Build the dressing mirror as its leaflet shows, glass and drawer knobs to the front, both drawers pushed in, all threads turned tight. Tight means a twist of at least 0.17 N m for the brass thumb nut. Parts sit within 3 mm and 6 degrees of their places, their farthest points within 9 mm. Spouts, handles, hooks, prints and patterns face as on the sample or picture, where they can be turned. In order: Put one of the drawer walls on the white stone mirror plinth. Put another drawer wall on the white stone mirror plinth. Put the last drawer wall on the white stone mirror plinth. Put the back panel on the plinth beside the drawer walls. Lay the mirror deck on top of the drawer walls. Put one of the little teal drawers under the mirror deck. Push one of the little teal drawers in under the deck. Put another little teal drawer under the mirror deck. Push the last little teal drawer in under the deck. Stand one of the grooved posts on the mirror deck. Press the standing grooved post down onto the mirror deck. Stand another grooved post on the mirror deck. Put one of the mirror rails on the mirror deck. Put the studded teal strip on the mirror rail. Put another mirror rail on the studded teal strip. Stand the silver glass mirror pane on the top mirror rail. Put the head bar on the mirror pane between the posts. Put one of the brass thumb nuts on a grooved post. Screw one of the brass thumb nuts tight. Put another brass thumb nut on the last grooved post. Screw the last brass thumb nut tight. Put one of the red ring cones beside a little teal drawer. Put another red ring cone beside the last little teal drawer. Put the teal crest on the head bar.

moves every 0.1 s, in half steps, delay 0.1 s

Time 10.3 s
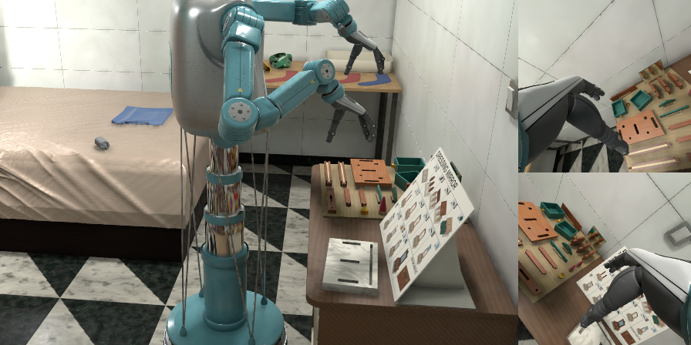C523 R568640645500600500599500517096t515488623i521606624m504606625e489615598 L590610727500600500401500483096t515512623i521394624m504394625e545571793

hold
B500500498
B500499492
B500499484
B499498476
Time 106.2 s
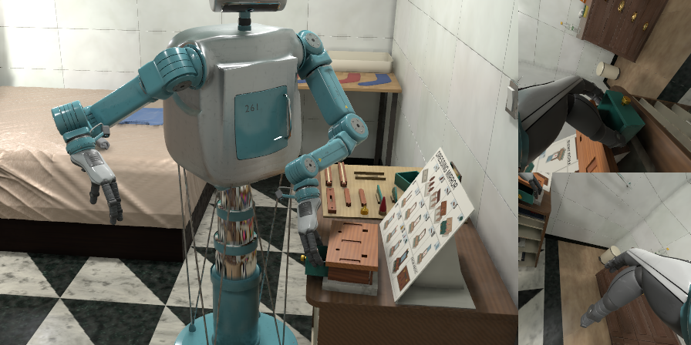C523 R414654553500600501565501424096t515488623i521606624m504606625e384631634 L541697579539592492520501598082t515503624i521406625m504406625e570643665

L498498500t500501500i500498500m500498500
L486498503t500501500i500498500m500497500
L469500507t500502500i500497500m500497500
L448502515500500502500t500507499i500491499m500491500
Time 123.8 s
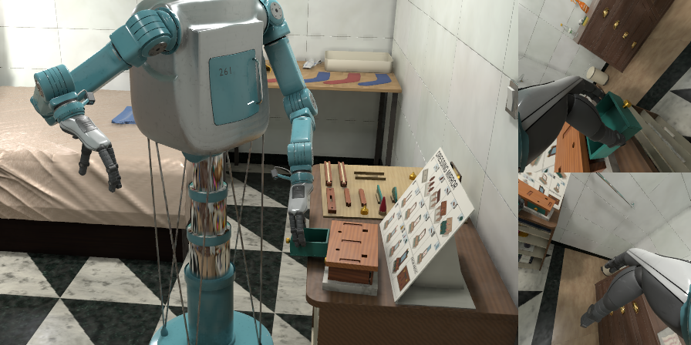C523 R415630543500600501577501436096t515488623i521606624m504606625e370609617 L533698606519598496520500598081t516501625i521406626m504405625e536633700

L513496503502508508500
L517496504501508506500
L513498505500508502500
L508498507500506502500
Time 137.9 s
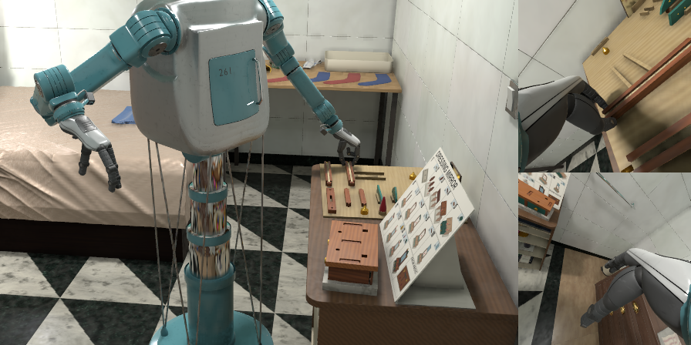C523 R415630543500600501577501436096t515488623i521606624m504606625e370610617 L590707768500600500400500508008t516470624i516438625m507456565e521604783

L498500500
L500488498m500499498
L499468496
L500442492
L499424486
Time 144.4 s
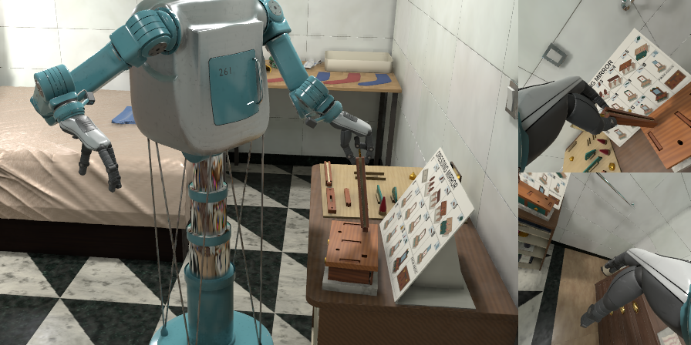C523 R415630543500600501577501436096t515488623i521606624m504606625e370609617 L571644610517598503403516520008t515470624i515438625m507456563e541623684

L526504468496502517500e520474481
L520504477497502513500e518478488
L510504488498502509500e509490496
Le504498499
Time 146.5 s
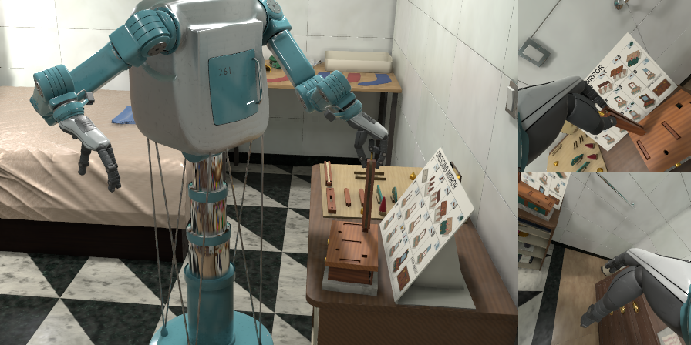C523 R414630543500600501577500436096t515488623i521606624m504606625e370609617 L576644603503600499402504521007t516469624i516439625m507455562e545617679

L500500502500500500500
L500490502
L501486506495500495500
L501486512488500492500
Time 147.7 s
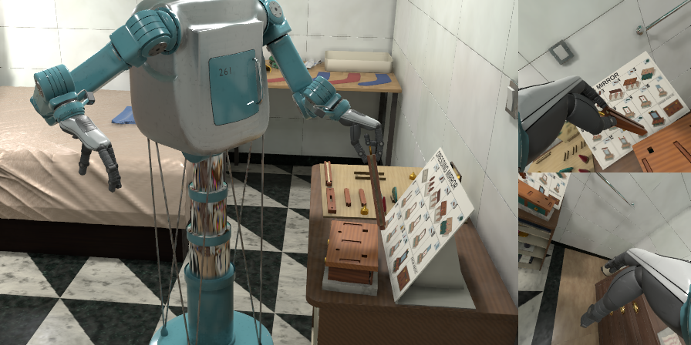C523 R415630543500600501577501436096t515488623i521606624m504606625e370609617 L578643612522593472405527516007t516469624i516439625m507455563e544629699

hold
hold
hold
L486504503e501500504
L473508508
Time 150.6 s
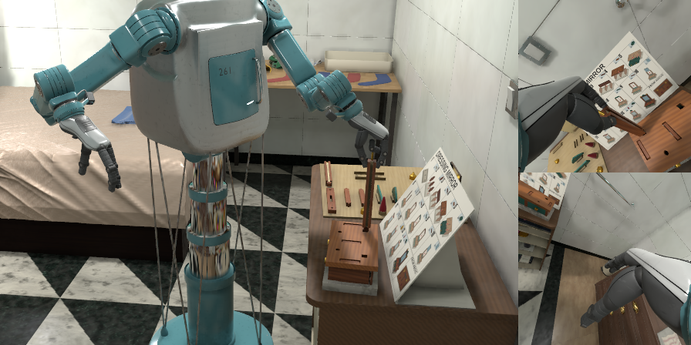C523 R414630543500600501577500436096t515488623i521606624m504606625e370609617 L576644603503600499402503520007t516469624i516439625m507455563e546617679

hold
L498514502
L498518502502500502500
L497522503
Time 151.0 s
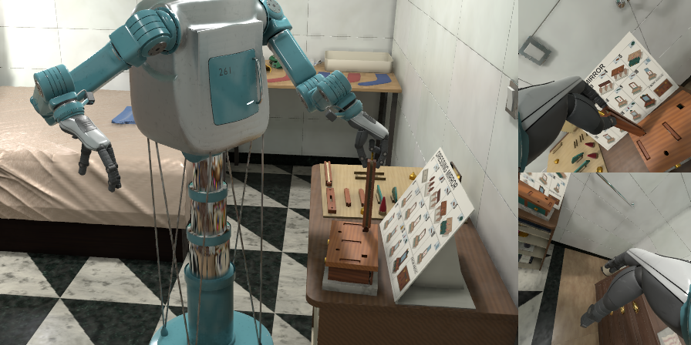C523 R414630543500600501577500436096t515488623i521606624m504606625e370609617 L576644603503600498402503520007t516469624i516439625m507455563e546617679

L497524505
L499526504
hold
hold
hold
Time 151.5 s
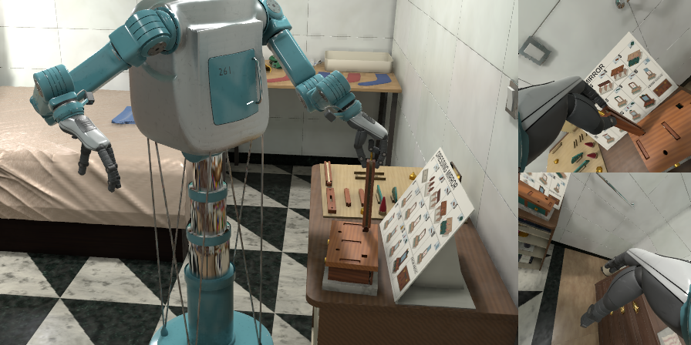C523 R414630543500600501577500436096t515488623i521606624m504606625e370609617 L576644603503600498402504520007t516469624i516439625m507455562e545617679

hold
L501516504
L501508504502500502500
L500498502
L500490502498500498500
L501486504493500495500
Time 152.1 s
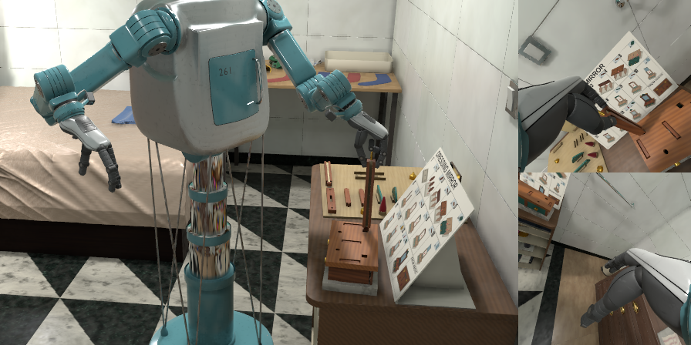C523 R415630543500600501577501436096t515488623i521606624m504606625e370609617 L576643603503600499402503520007t516469624i516439625m507455563e545617679

L503488512486500491500
L503496524479500486500
L503504532474500483500
L503508532471500482500
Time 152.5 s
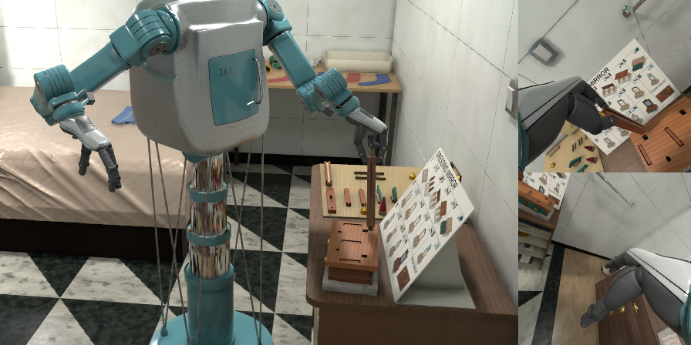C523 R415630543500600501577501436096t515488623i521606624m504606625e370609617 L577641605509599489402511519007t516469624i516439625m507455563e546621685

L502506530474500483500
L501506522481502488500
L501504512488502492500
L501502506
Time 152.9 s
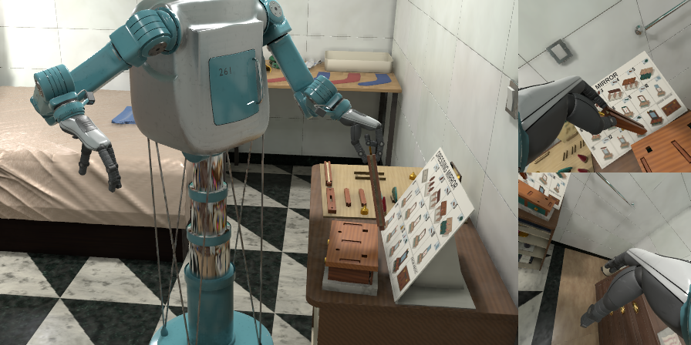C523 R415630543500600501577500436096t515488623i521606624m504606625e370609617 L578642611520594472405526516007t516469624i516439625m507455563e545628698

L500500502498500498500e506498507
hold
hold
hold
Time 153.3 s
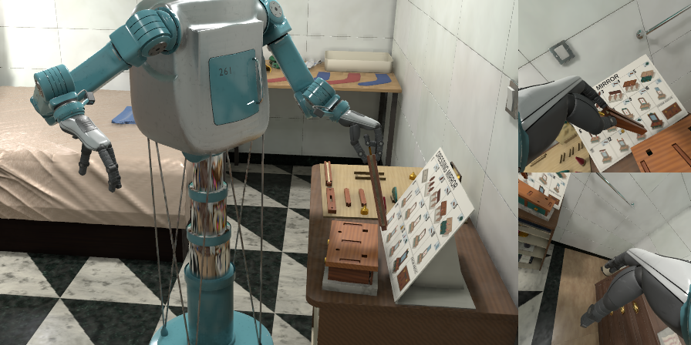C523 R415630543500600501577501436096t515488623i521606624m504606625e370609617 L578643611522592469405528516007t516469624i516439625m507455563e546628701

hold
L488504503502498500500
L473508508504498499500
L461510510504498501500
L460510513504498501500
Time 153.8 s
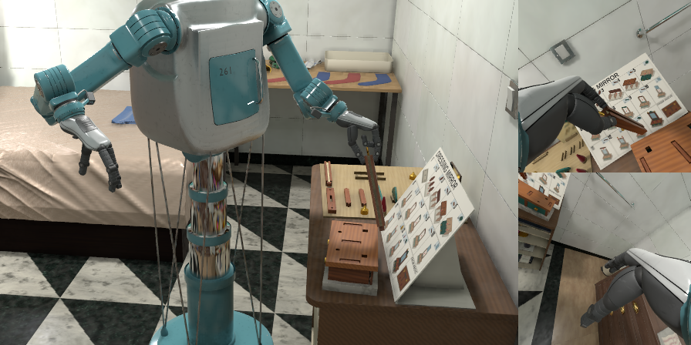C523 R415630543500600501577501436096t515488623i521606624m504606625e370609617 L575643612522593470405528516007t516469624i516439625m507455563e544629700

L468508513504498501500
L477508515
L486504513502500500500
L491504514
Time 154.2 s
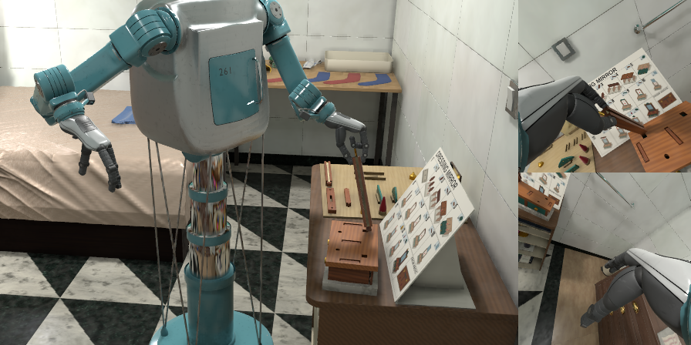C523 R415630543500600501577501436096t515488623i521606624m504606625e370609617 L568645615522594473405527515007t516469624i516439625m507455563e540631702

L491502516
L491502514
L495504507
L503506497505500503500
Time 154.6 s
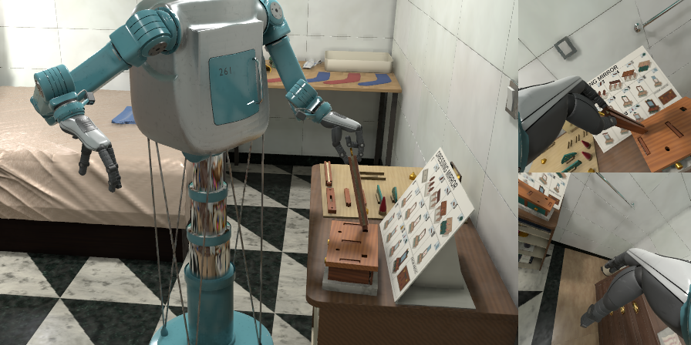C523 R415630543500600501577501436096t515488623i521606624m504606625e370609617 L566646618522594474405527516007t516469624i516439625m507455563e540632704

L514502481510500508500e514486468
L525498464517500513500
L531498456520500516500
L531500454522500518500
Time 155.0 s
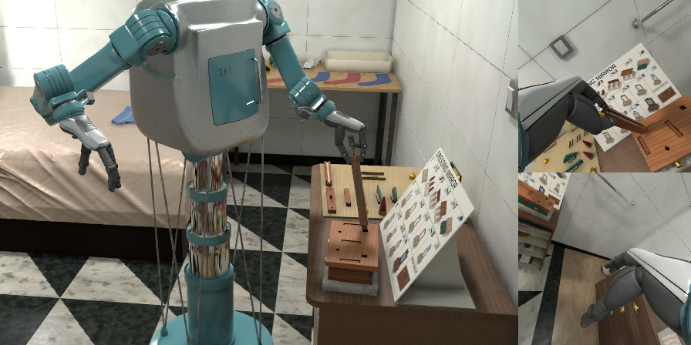C523 R414630543500600501577500436096t515488623i521606624m504606625e370609617 L568645615518596479404522517007t516469624i516439625m507455563e542629698

L531504454522500518500
L529506455520500516500
L525508464517502513500
L517510476512502510500
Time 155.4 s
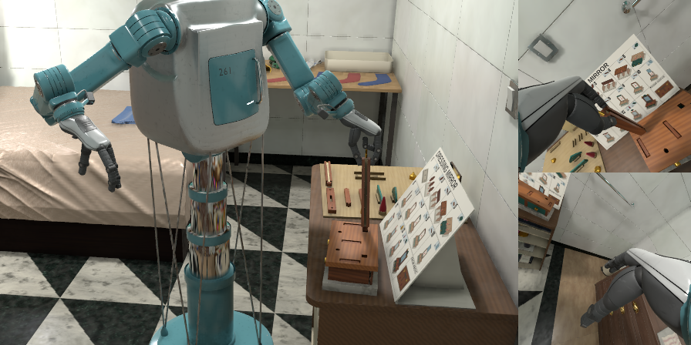C523 R414630543500600501577500436096t515488623i521606624m504606625e370609617 L575644605505600495402506519007t516469624i516439625m507455563e545619681

L510510488
hold
hold
L500508502
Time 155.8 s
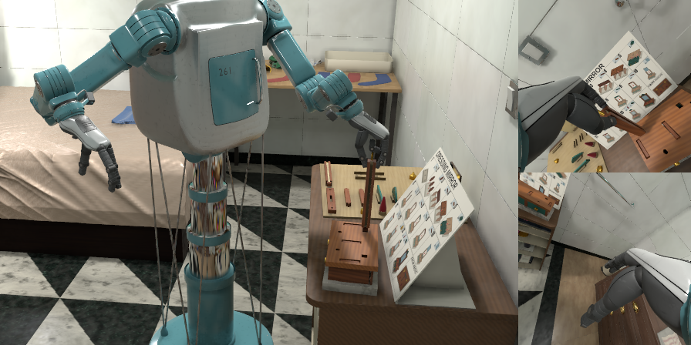C523 R414630543500600501577500436096t515488623i521606624m504606625e370609617 L576644603502600499402502520007t516469624i516439625m507455563e545617678

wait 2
L500510502502500502500
L500512502
L500514502
L501518504
L499522504
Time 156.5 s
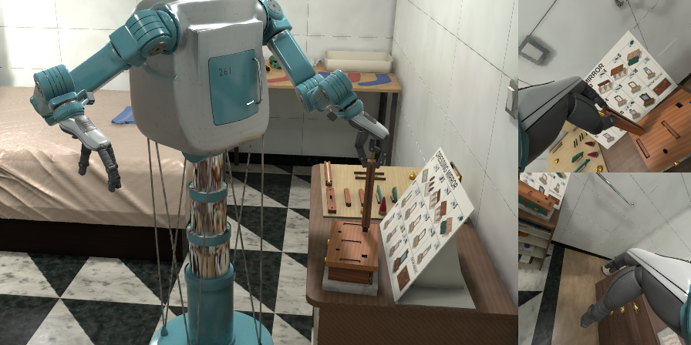C523 R414630543500600501577500436096t515488623i521606624m504606625e370609617 L576644603502600499402502520007t516469624i516439625m507455563e545617678

L499524504
L501526504
hold
hold
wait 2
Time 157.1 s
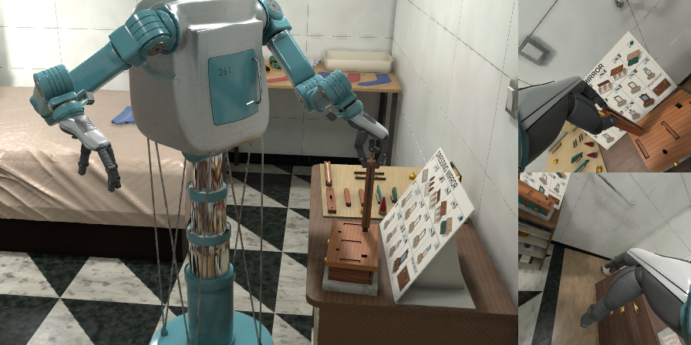C523 R414630543500600501577500436096t515488623i521606624m504606625e370609617 L576644603502600498402502520007t516469624i516439625m507455562e545617679

L501518504
L501508504
L500498502500500500500
L500490502498500498500
L501486506493500495500
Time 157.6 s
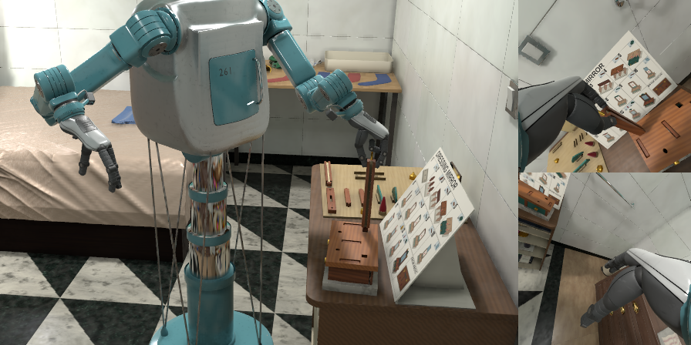C523 R415630543500600501577501436096t515488623i521606624m504606625e370609617 L576643603502600499402502520007t516469624i516439625m507455563e545617679

L503488512486500491500
L503496522479500486500e507528552
L503504532474500483500
L503508534471500482500
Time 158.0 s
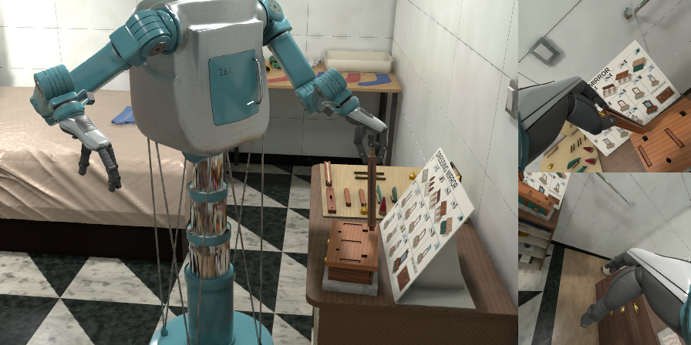C523 R415630543500600501577501436096t515488623i521606624m504606625e370609617 L577642607511598484403514519007t516469624i516439625m507455563e546623689

L502508530472500484500
L502504520479500488500
L501504512488500492500
L499502506
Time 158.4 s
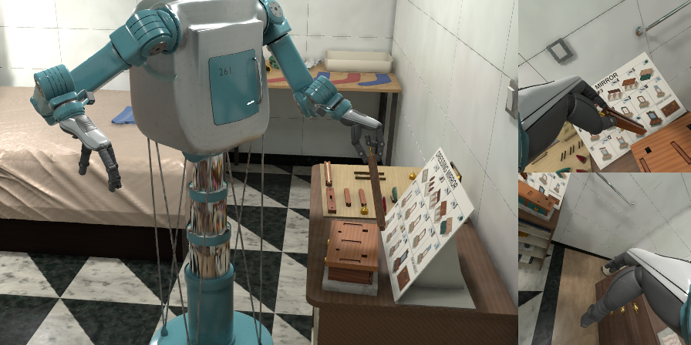C523 R415630543500600501577500436096t515488623i521606624m504606625e370609617 L578643611520593469405526516007t516469624i516439625m507455563e545628700

L500500502498500498500
L500500500
hold
hold
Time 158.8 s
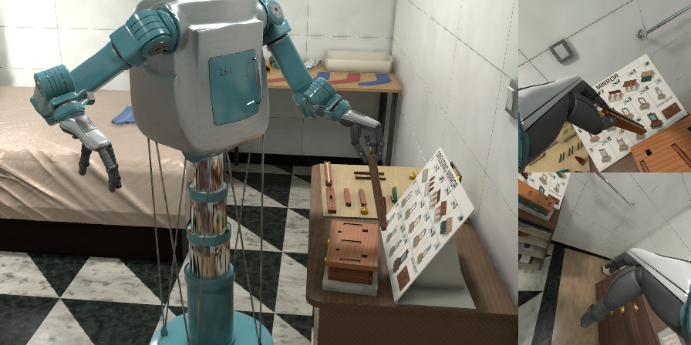C523 R415630543500600501577501436096t515488623i521606624m504606625e370609617 L578643611521593468405527516007t516469624i516439625m507455563e544629700

hold
L488504503502500500500
L475506507504498499500
L461510510506498499500
L457510511506498499500
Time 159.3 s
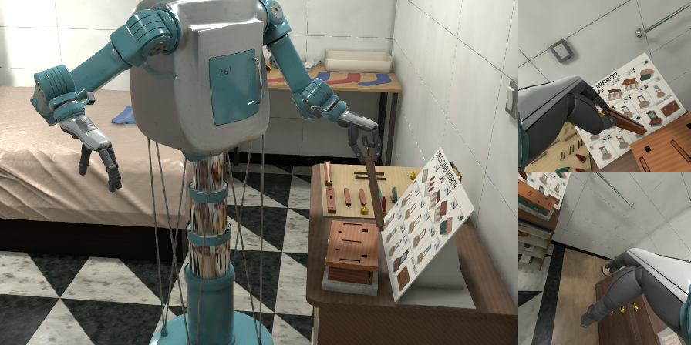C523 R415630543500600501577501436096t515488623i521606624m504606625e370609617 L575643612521593470405527516007t516469624i516439625m507455563e543629700

L466510513
L479506515e498506509
L487506515e503504512
L491504514502500500500
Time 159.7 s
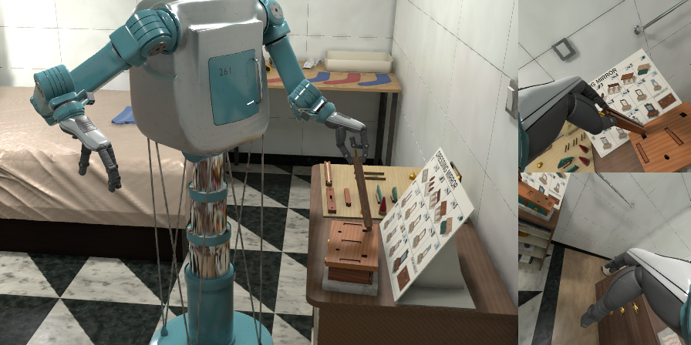C523 R415630543500600501577501436096t515488623i521606624m504606625e370609617 L568645615522593472405527515007t516469624i516439625m507455563e540631702

L491502514
L491502514
L497504507500500502500
L503506497503500503500
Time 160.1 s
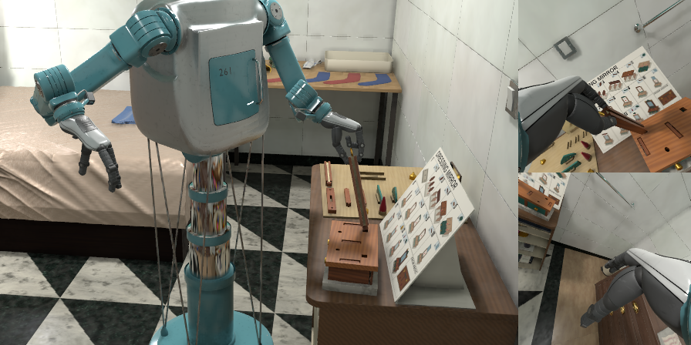C523 R415630543500600501577501436096t515488623i521606624m504606625e370609617 L566646618522594473405527516007t516469624i516439625m507455563e540632704

L514502481510500508500
L523494464517500513500
L530490457520500516500
L529494455520500516500
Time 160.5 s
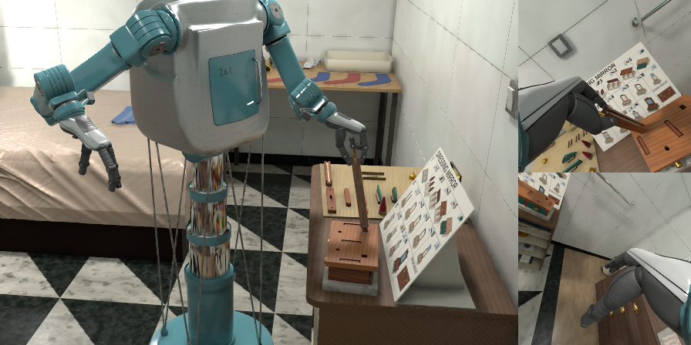C523 R415630543500600501577500436096t515488623i521606624m504606625e370609617 L569646614516597481403519517007t516469624i516439625m507455563e542628694

L529498455522500516500
L530500457520500516500
L523502466517500513500e516458451
L517504476512502508500e518466470
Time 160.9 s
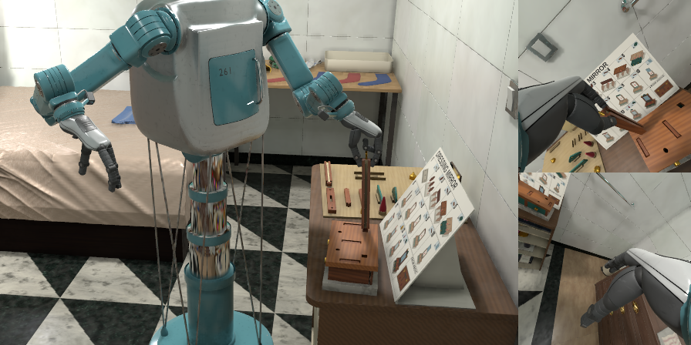C523 R415630543500600501577501436096t515488623i521606624m504606625e370610617 L575644605504600496402505519007t516469624i516439625m507455563e544619681

L510504490e509482486
L503504497500500502500e502494498
Le500500502
hold
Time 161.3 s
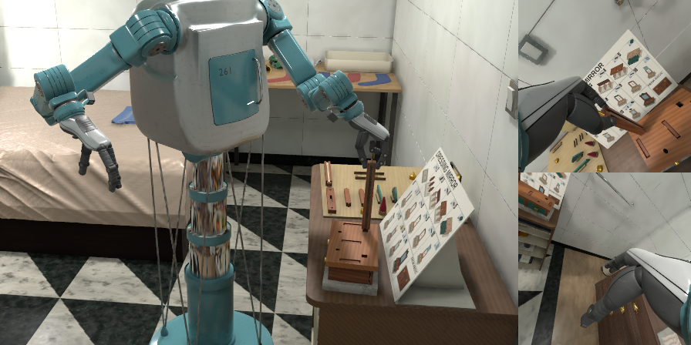C523 R415630543500600501577501436096t515488623i521606624m504606625e370609617 L577644603501600500402501520007t516469624i516439625m507455563e546616679

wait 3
L500506502
L500508502
L498512502
L498516502502500502500
L498520502
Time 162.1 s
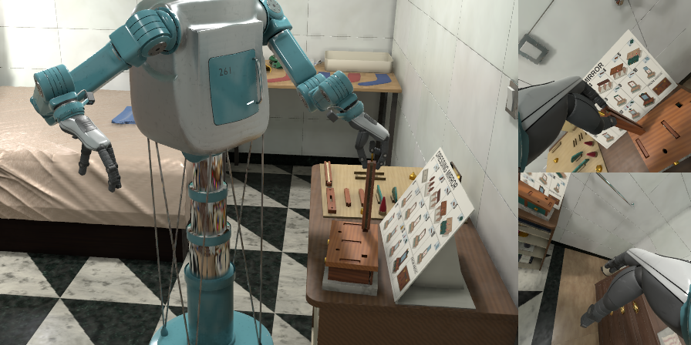C523 R414630543500600501577500436096t515488623i521606624m504606625e370609617 L576645603501600499402501520007t516469624i516439625m507455563e546617679

L498520502
L499520504
hold
hold
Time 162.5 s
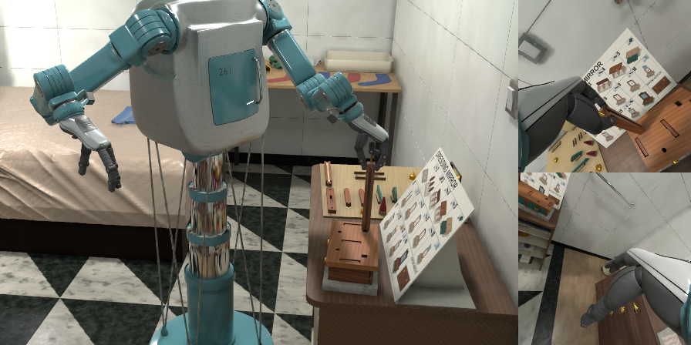C523 R414630543500600501577500436096t515488623i521606624m504606625e370609617 L576645603501600500402501520007t516469624i516439625m507455563e545617679

L500518502
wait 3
L500510502t502480493i503519492m500499500
L500504500500500500500t499500500i500501500m500500501
L500502500t500501500i500499500m500501500
L500500502t500501500i500499500m500501500
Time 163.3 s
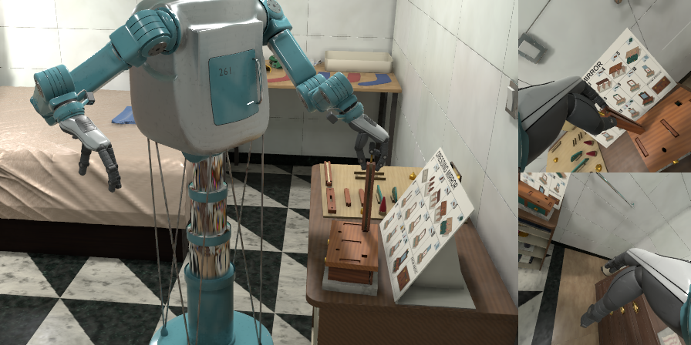C523 R415630543500600501577501436096t515488623i521606624m504606625e370609617 L576645603501600500402501520010t515471624i515438625m507455563e545617679

L500488502t500501500i500499500
L500474500t500502500i500498500
L494466499t500503500i500497500
L487468499e511488496
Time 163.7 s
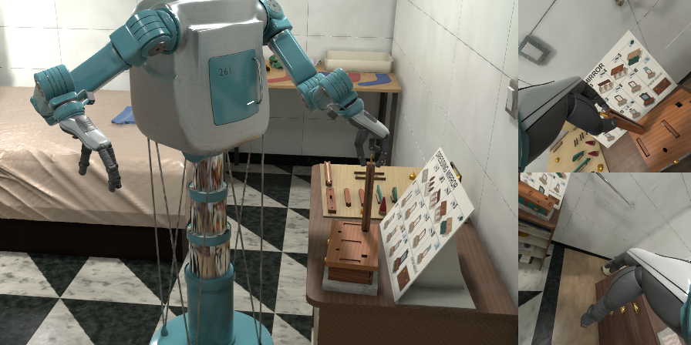C523 R415630543500600501577501436096t515488623i521606624m504606625e370609617 L576642603501600500402501520012t515473624i515436625m507456563e546616678

L482480500498498500500m500500504e512490499
L480494500m500501507e506496501
L486500501t500499500m499502507
hold
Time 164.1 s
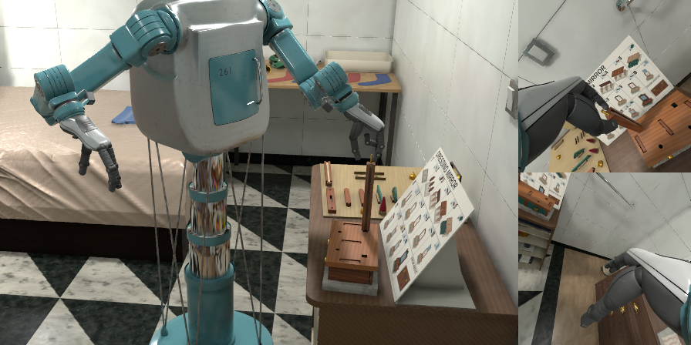C523 R415630543500600501577501436096t515488623i521606624m504606625e370609617 L572639603501600499402501519014t515475624i515433625m507457569e547615678

Li500499500m500501503
Lm500500502
Lm500500502
Lm500499502
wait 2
L500508500m500499501
